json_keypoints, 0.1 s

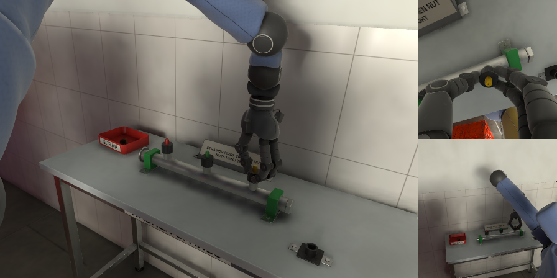R 466 -746 903, 0 0 -100, -96 -29 0, 23, tips 0 -24 176, 15 22 177, -15 22 178. Base. Camera -159 -408 1293, 87 -29 -40, -30 -95 4
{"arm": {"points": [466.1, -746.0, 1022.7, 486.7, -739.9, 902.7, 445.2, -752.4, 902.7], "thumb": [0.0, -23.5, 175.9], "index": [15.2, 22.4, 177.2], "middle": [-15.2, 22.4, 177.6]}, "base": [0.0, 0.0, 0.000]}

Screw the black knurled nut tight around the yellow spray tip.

{"arm": {"points": [466.1, -747.1, 1022.9, 479.9, -749.2, 902.9, 451.7, -744.9, 903.0], "thumb": [0.0, 4.9, 163.0], "index": [15.2, 2.3, 169.1], "middle": [-15.2, 0.2, 169.5]}}
